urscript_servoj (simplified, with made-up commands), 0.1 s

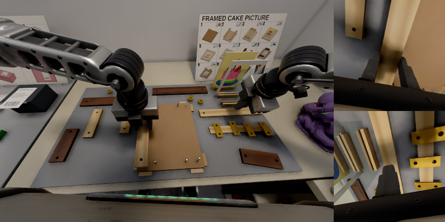R joints 116 68 -123 128 -102 68 -34, 394 -261 76, 28 3 -96, -96 -9 -28, 0. L joints 100 34 -102 131 -88 80 -78, 293 87 77, 0 0 -100, 10 -100 0, 35. Torso joints 341. Base. Head 2 53. Camera 114 3 406, 60 2 -80, 4 -100 0
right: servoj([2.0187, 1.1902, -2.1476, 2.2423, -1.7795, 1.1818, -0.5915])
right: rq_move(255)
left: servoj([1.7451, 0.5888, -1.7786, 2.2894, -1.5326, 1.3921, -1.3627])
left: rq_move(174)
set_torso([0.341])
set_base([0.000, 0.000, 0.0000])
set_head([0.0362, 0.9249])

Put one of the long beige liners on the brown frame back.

left: servoj([1.7429, 0.5887, -1.7819, 2.2928, -1.5418, 1.3903, -1.3623])
left: rq_move(252)
set_base([0.000, 0.000, -0.0001])
set_head([0.0350, 0.9232])
